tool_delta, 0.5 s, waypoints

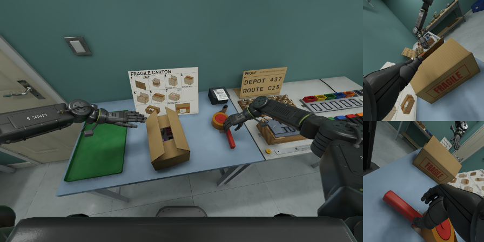R 283 598 402, 0 100 0, -100 0 -6, 42, tips 13 15 104, 18 69 105, 3 70 105, -10 69 102, -23 71 92. L -245 496 339, 19 98 6, -92 20 -32, 25, tips 47 -87 63, 22 -120 81, 4 -129 86, -14 -122 82, -33 -103 72. Base. Head 0 52. Camera 1529, 0 79 61, 100 0 0

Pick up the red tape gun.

R500498562501500500504t500495500i500500500m500499500r500499500l500500500 L500500500500500500499t500500500i500500500m500500500r500500500l500500500 E501500
